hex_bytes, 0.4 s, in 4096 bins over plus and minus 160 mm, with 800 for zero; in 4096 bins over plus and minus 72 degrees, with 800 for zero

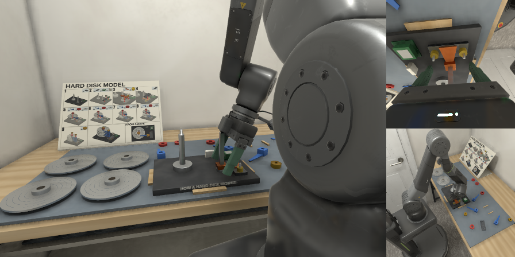R 70 212 475, -42 91 -7, 17 0 -98, 90. Base. Camera 261, -1 24 97, 100 3 0

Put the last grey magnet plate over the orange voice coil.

8AC7955C27DB8327A42D8800800800
